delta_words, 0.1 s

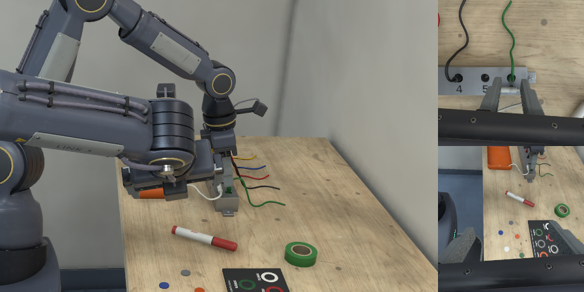R -25 443 898, 5 66 75, 97 -21 12, 110. L 75 612 1295, 21 98 2, 10 0 -100, 28. Camera 682, 4 39 92, 100 -9 0

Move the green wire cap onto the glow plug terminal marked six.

R right 0 tipaway 0 L left 8 up 38 near 1
